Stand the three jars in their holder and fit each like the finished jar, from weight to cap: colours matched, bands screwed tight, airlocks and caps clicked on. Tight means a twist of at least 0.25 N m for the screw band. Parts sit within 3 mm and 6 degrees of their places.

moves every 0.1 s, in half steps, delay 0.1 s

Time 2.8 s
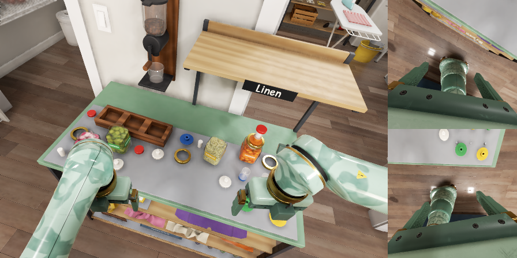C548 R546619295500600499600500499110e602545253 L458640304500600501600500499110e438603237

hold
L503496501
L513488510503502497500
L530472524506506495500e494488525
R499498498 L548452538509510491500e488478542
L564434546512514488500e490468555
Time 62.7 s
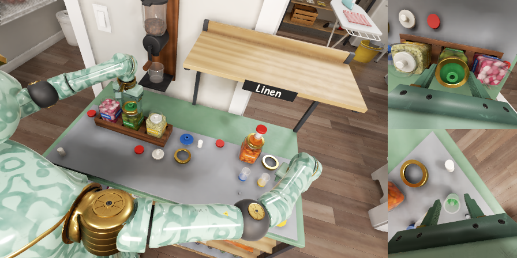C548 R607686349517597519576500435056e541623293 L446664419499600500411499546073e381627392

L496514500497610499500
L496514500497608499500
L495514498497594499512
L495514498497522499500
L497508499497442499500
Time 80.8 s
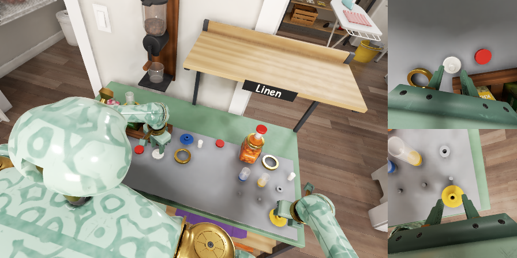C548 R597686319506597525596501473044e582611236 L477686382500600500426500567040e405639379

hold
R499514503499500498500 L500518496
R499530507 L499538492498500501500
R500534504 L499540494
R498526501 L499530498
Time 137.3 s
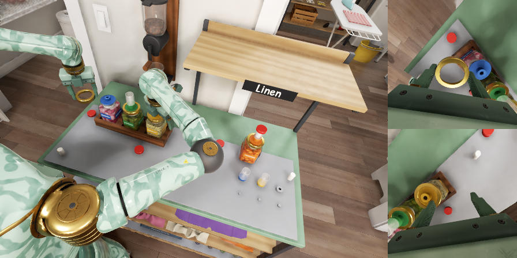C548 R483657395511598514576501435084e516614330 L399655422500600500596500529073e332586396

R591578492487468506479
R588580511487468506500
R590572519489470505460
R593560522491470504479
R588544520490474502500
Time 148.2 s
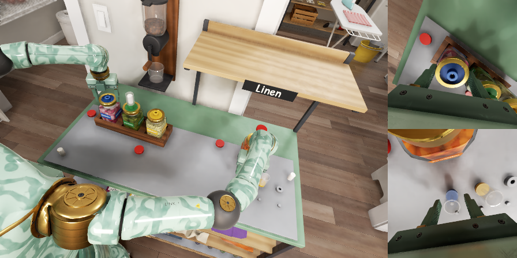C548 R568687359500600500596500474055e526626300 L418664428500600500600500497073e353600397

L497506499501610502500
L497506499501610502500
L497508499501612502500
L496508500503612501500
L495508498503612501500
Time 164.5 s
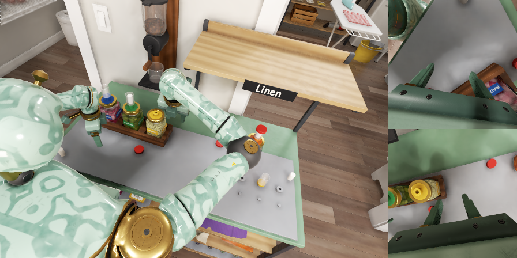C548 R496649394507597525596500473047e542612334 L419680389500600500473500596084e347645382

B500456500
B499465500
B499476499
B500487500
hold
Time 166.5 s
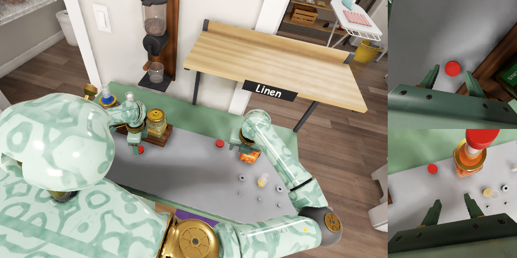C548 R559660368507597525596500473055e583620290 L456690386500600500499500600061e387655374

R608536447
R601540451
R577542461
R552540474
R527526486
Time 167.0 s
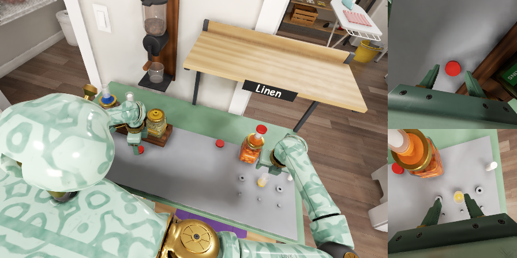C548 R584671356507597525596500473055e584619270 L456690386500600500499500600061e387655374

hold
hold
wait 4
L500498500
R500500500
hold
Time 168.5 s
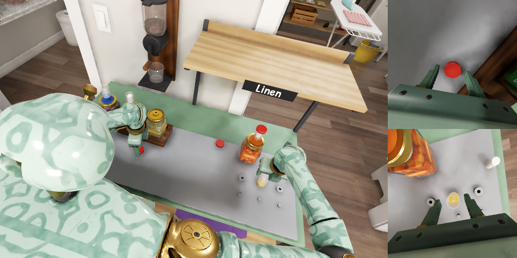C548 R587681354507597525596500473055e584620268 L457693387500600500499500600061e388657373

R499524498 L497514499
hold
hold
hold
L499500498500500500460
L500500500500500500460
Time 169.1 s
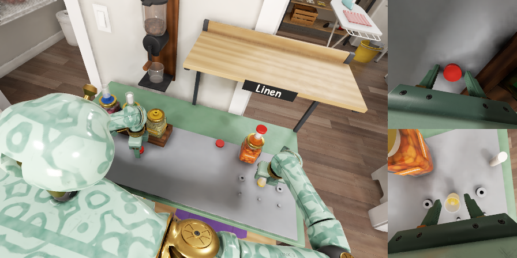C548 R587686354507597525596500473055e584622268 L456696387500600500499500600061e388659371

L500498500500500500460
L500498500500500500490
L499496498500500500490
L499484498500500500490
L500464500
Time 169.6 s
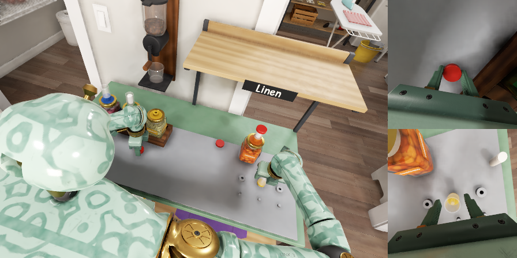C548 R587686354507597525596500473055e584622268 L457696386500600500499500600041e388659371

L501428502
L500396504499500498500
L497378508
L493374514
L490374526e492380530
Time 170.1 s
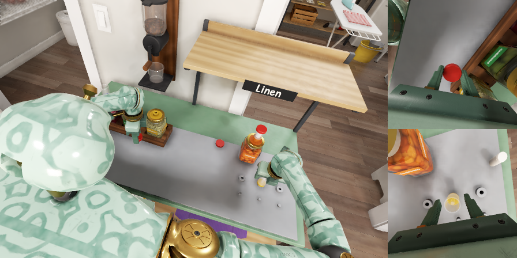C548 R587686354507597525596500473055e584622268 L456672388500600500499500600041e387642380

L486378537e489378520
L482386552e491392509
L476400568e494408501
L470426584501498497500e492434497
L467454592
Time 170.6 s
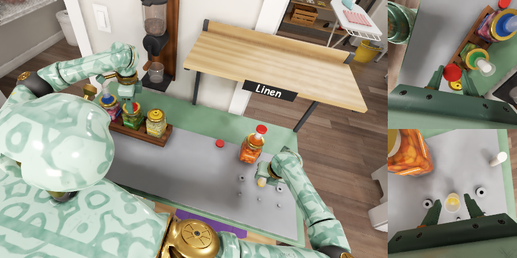C548 R587686354507597525596500473055e584621268 L451643402500600499499501600041e385612384

L469486582502500499500
L476508563
L486512537
hold
hold
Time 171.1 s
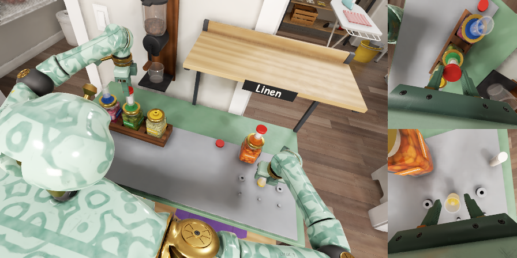C548 R587686354507597525596500473055e584621268 L445640419501600499499501600041e386609384

hold
hold
hold
L500506500
L501514502501504502500
L501520502501528502500
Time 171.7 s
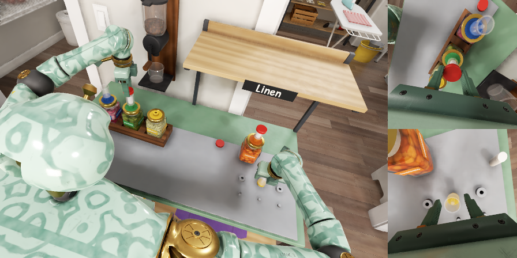C548 R587686354507597525596500473055e584621268 L446641419500600500499500600041e386610384

L500522500500552500500
L500520500500562500500
L500518500500560500500
L499518498500538500500
L499522498
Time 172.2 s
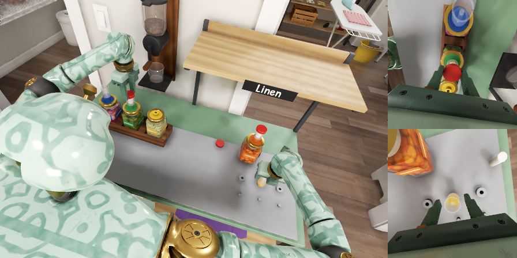C548 R587686354507597525596500473055e584621268 L446646419500600500544500590041e388617384

hold
hold
L497510499
L497500499
L499498498
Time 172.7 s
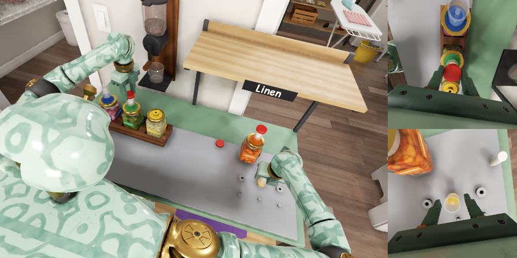C548 R587686354507597525596500473055e584621268 L446646420500600500546500589041e388618384

hold
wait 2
R499500498500500500460 L499498498500500500513
R499500498500500500460
R499498498500500500460
hold
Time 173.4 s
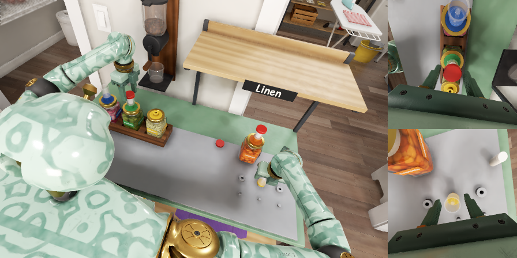C548 R587686354507597525596500473055e584621268 L446646419500600501546500589054e388618384

R500500500500500500460
R500500500500500500490
R498496501500500500490 L500496500
R497476499500500500490 L500484500
R491456504 L494470496500496500500
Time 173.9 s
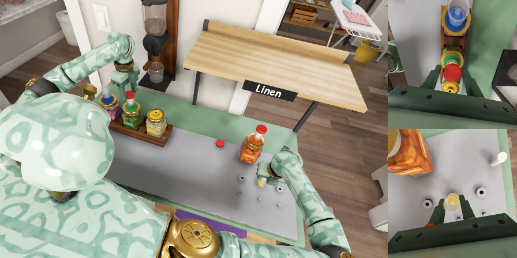C548 R587685354507597525596500473033e584621268 L446646420500600500546500589054e388618384

R454450525 L466464478500482500500
R413456550 L436472459500470500500
R389460556 L414500449500462500500
R381462553 L406528441497458499500
R381466547500502500500 L406544437497456499500
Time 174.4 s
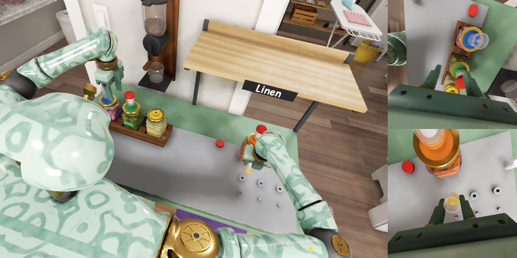C548 R568673364507597525596500473033e584623278 L432641411500600501524499597054e373611383

R380466545 L407550439498456501495
R378464541 L408556441498458501500
R378464541 L408560442498458501494
R379464539501502502500 L408562442498456501500
R379462539 L411562443498456501500
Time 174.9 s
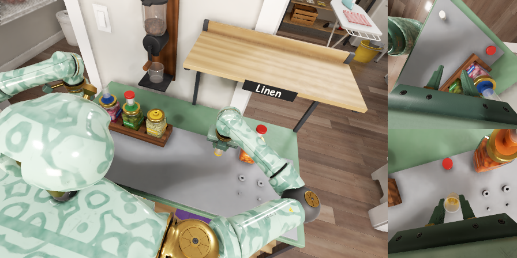C548 R535664376508597525596499472033e578624304 L407656395500600501484499599043e344618370

R379460539 L413566443498458501500
R383458542 L415568446498458501500
R384456543 L421568450498460501500
R385454547501502502500 L429566455500464500500
R388454554 L445560465500470500500
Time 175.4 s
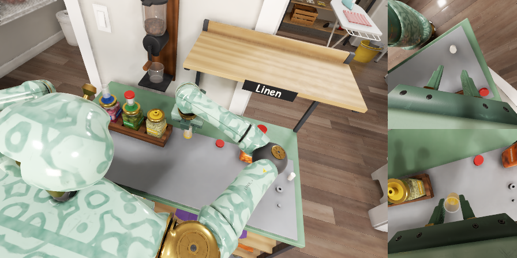C548 R503653387508597524596499471033e560614330 L385674381500600500447500585043e323621347

R394458561e395468564 L462550478500476500500
R402464570503500501500e391482555 L482530488500486500500
R411474575e389490545 L494510496
R431486570503500501500e401498533
R452498559e422508522
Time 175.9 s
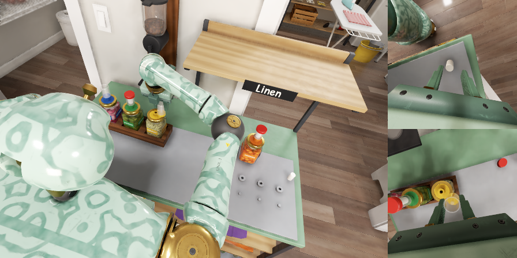C548 R476644405508597523595499469033e531605347 L378683377500600500435500576043e318618337

R476502535
R494500511503500501500
L501498497
hold
hold
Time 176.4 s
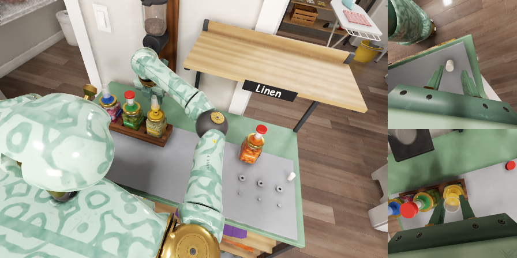C548 R471644411508597525595500469033e520606350 L378683377500600500436500576043e318618337

hold
R503500501
hold
hold
hold
R499506498 L506504495
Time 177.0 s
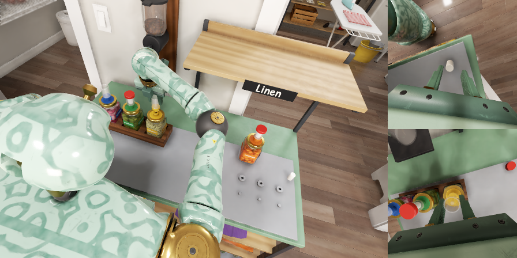C548 R472644412508597524595500469033e520606350 L378683377500600500436500576043e318618337

R499514498500498500500 L512510492
R500520500500484500500 L508520494
R500522500500470500500 L503526497501500502500
R499520498500464500500 L502522499
R501520497500466500500 L500516500
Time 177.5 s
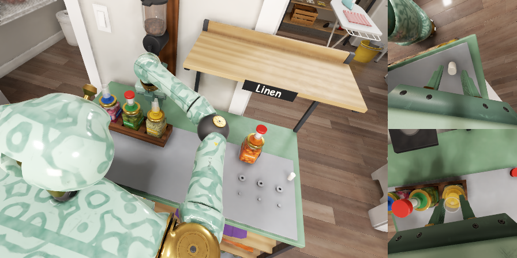C548 R471649412504597525599500484033e522610350 L379688376499600500436499576043e318620338

R499520498500480500500
R500520500500494500500 L499502498
R500522500
R502518499 L501500502
R502508499
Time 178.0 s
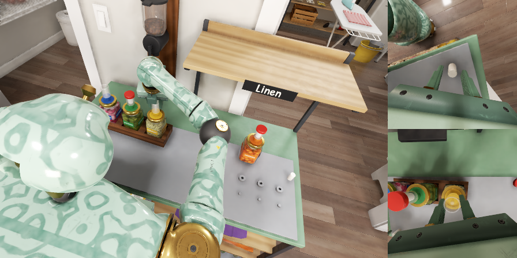C548 R471650412501596527600500496033e524614350 L379689376500600500435499576043e319620339

R502500499
R502498499
hold
hold
hold
R501498497500500500514 L499500498500500500460
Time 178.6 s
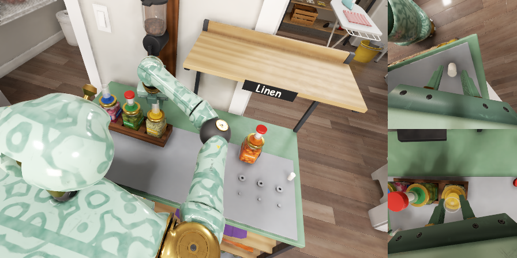C548 R471650412501597526600500496033e524614350 L379689376500600500435499576043e319620339

L501500497500500500460
L502498499500500500466
L500498500
R500494500 L500496500
R500464500 L499484498
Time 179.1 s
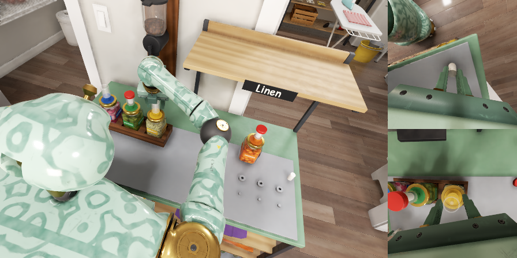C548 R472650412501597526600500496047e524614350 L379689376500600500436500576020e319620339

R503438492 L502464499499496498500
R519456454500502500500 L506426504499478498500
R544494417500504500500 L512394512499460498500
R576520411500504500500 L524380524498450501500
R598528425500506500500e610522451 L535380539498446501500
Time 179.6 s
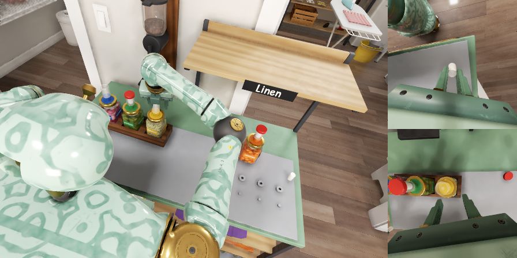C548 R478643400501596527600500495047e533607347 L381671378501600500421500562020e318618338

R606532439497506499500e602530443 L543390557498446501500
R612534446496504500497e596530435 L553400570498446501500
R615532449497504499500e590528427 L562412580498446501500
R617532452497506499500e582530419 L568424588500446500500e579450583
R616530457497506499500e574530415 L571438595502446499500e585438572
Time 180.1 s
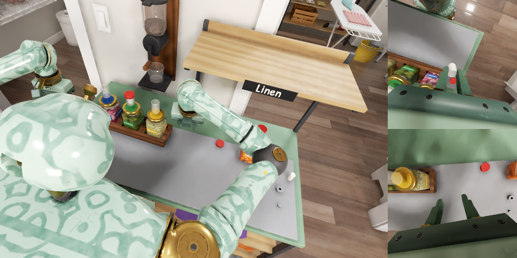C548 R507651385502596527600500490044e560615330 L394644396500600499401500516020e333614360

R617530458497506499500e568530408 L573448599502446499500
R619530462497506499500 L574460601503446501500
R620530464499506498500 L572470597503450501500
R621530466 L561484582503458501500
R619530467500504500500 L547496562504466500500
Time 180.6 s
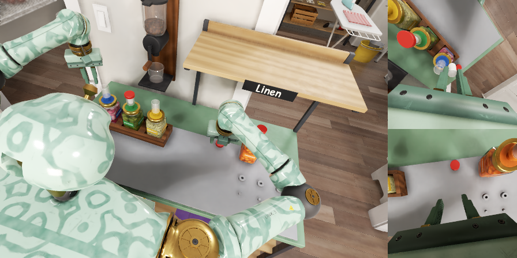C548 R539659375504596526599500485044e577622306 L414633422500600498405499469020e358601376

R618528469500506500500 L526500534504480498500
R619528471499506498500
R620530475499506498500
R620530475500506500500
R620532479502506499500 L500500500
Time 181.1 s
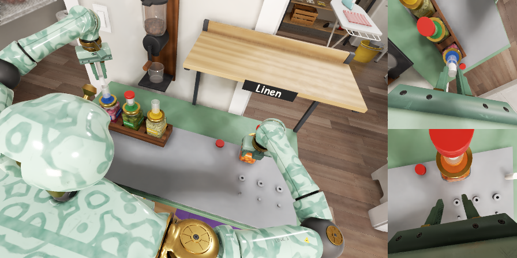C548 R572667368505597525598500480044e583624284 L418633428501600500410500457020e368599380

R619532482501506497500 L500500500
R620534484
R618534484500504500500
R613536489500506500500
R607534494501506497500
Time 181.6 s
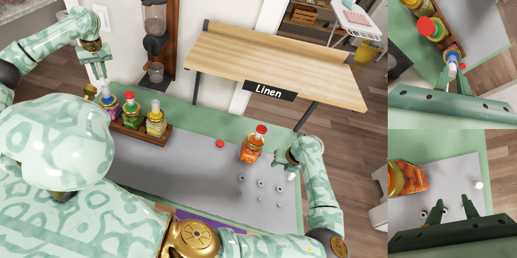C548 R604677363505597525597501476044e584625278 L419633428500600500410500457020e368600380

R589528498501504497500
R567520498499504498500
R538508501
hold
hold
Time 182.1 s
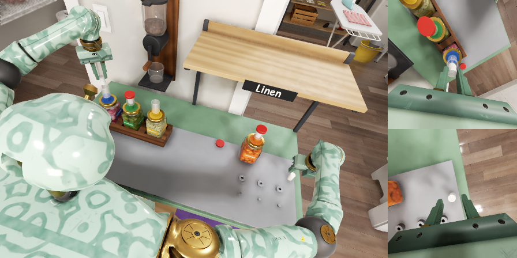C548 R623683362506597525596500473044e582628286 L419633428500600500410500457020e368600380

hold
R498500501
hold
hold
hold
R498500501
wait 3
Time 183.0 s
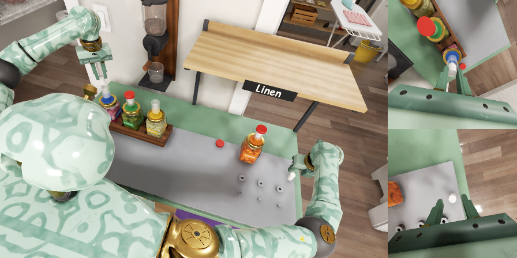C548 R622683363507597525596500473044e582628286 L419633428500600500410500457020e368600380

R497514499 L499504503501500502500
R497530499502500499500 L496512506
R497532499 L497532503
R499520498 L498548501
R499510498 L499542498
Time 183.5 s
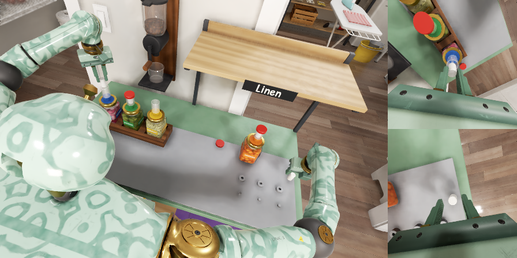C548 R622689363507596525596500473044e582630286 L418638429500600500410500457020e368602380

R500502500 L499526498
L497512499
L498504501
hold
hold
R499498498500500500460 L500500500500500500510
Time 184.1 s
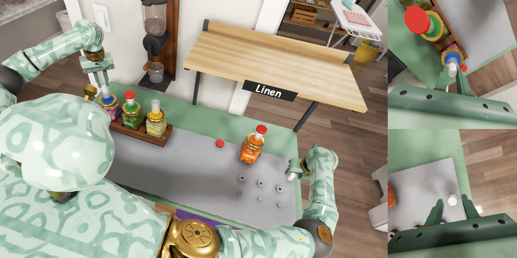C548 R622689363507596525596500473044e582631286 L418644429500600500410500457020e367606381

R499498498500500500460 L500500500500500500509
R500498500500500500465
L499498498
R499496498 L499496498
R499484498 L499486498
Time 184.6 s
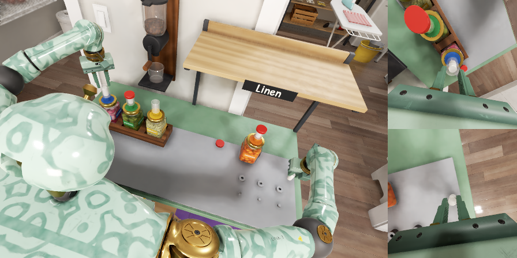C548 R622689363507596525596500473020e582631286 L418644429500600500410500457029e367606381

R493468499 L494478501500498500500
R460448503501504502500 L467484508500484500500
R422436506501508502500 L433500517500468500500
R397434509498508501500 L416532522500458500500
R388438513498508501500 L418562523500456500500
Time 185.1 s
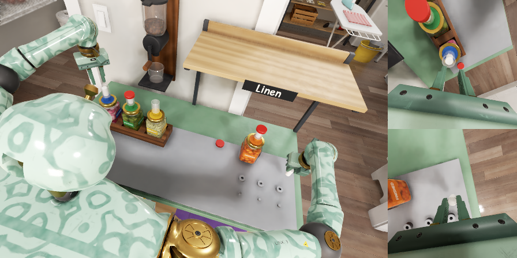C548 R614679364508596526595500470020e583627281 L411641431500600500415500447029e364604379

R387444516499508503500 L430584520501454502500
R386446518499510503500 L441594515501454502516
R382448520499510503500 L455602511500454500500
R380452521501508502500e495486544 L465606509502454499532
R378456522501508502500 L476604506503456501500
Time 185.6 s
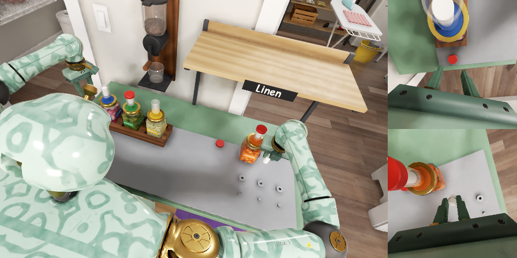C548 R584664368510596524592500462020e584623283 L394664437500600499445499416045e355616376

R378456522499510503500 L485596505501460502500
R379458523499510503500 L493582503500468500500
R378458526498508501500 L498564501502474499500
R378460526498508501500 L499534498
R378460526501510502500 L499510498
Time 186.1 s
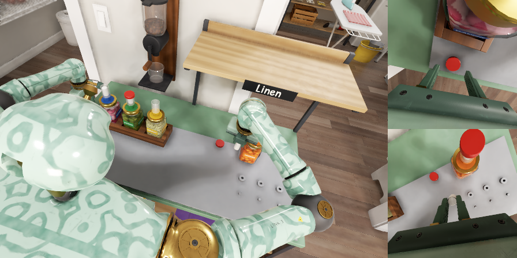C548 R551652374512597523589500454020e580618300 L390688438500600499477499403061e354626375

R379462528501510502500 L499498498500500500500
R380464530501508502500
R380464532501508502500
R381462533501508502500e421452579
R384462539501508502500e411454575
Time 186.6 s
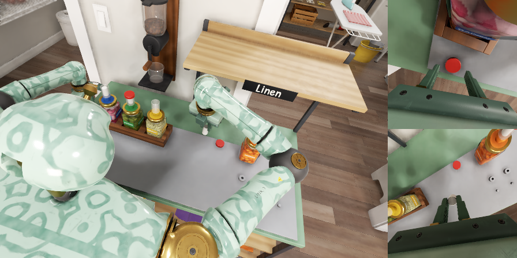C548 R519642382514597522584500446020e565605324 L390689438500600500479500402061e354627375

R386464544501510502500e403456567
R390466553501510502500e393466563
R394468563503508501500e387474555
R402478570503508501500e380488549
R413486574503508501500
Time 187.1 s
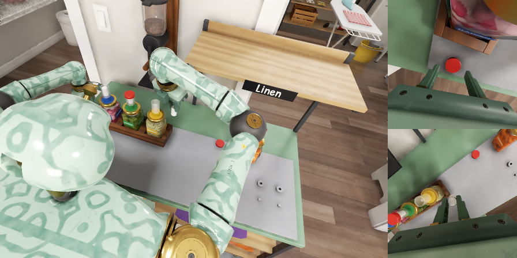C548 R488633396516597520579499439020e537594342 L390689438500600500478500402061e354627375

R431496566503506501500
R450500555503504501500 L502500499
R474502531
R493502510
R503500501
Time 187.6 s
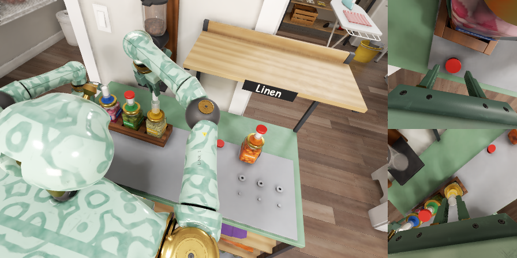C548 R471632411517597519576499435020e512595349 L390689438500600500478500402061e354627375

hold
L499502498
R500510500 L501514497
R502522499 L505528496
R502536499 L505532496
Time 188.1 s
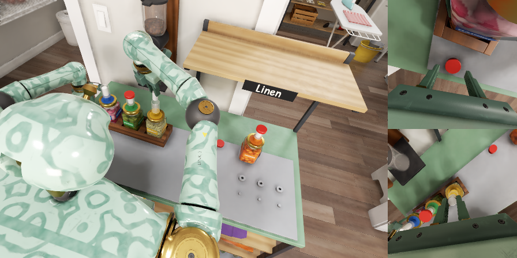C548 R472633411516597520576500435020e512595349 L390691438500600500479500402061e354627375

R499542498 L502526499
R499536498 L500514500
R499524498 L500502500502500499500
R502512499
L501498497
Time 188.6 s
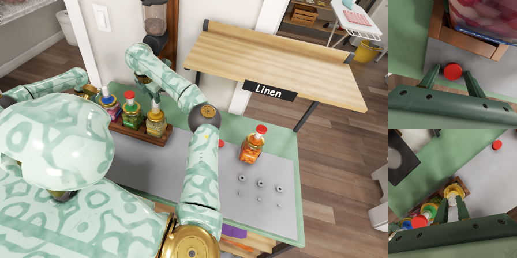C548 R472642411517597520576500435020e514601350 L391696437500600500478500402061e355630375

hold
hold
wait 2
R500496496
hold
hold
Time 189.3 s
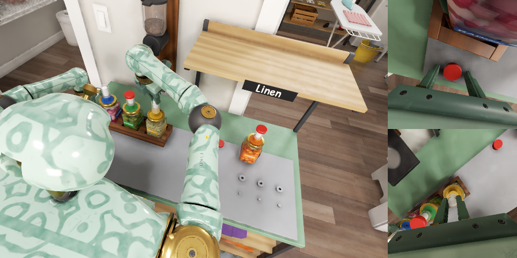C548 R472642411516597520576500435020e515601350 L391696437500600500478500402061e355630375

hold
R499500498500500500510 L499498498500500500460
R499500498500500500509 L499498498500500500460
L500498500500500500460
hold
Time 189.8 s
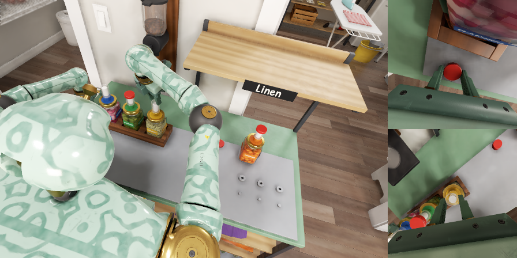C548 R472642411516597520576500435030e515601350 L391696437500600500478500402041e355630375

R500496500 L500496500
R500486500 L501484497
R506476493 L501464497500496500500
R531478466500494500500 L502430499500480500500
R561488440500488500500 L505400498500462500500e494446505
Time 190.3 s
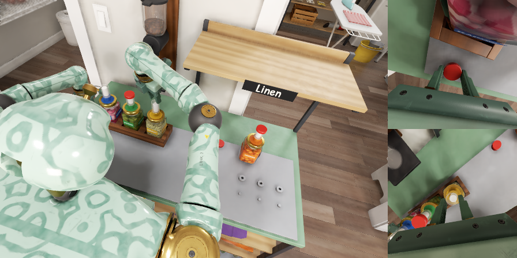C548 R472640410516597519576500435029e515599350 L391693437500600500480500402040e354628375

R585516436500486500500e619518471 L511384495500452500500e495436504
R596544444500486500500e617544467 L514380492497448499500e502436504
R598566460497484499500e606562462 L520380491497448499500e506436504
R597576472497484499516 L529382491497448499500e518434507
R597580483497484499500 L544386487497448499500e527432506
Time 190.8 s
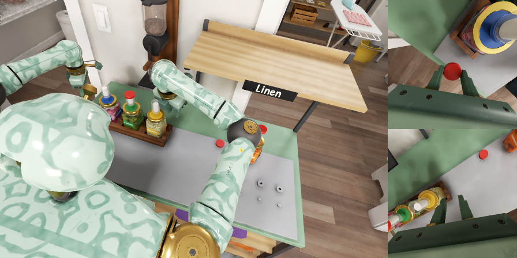C548 R493647397514596522584501445029e544606342 L394663436500600501522501402040e353613375

R598580489499484498517 L557394481498448501500
R598578498499484498500 L573416476500452500500
R598574504500486500500 L584442473499454498500
R600572512500486500500 L579474476499460498500
R601568520499484498500 L562500481500470500500
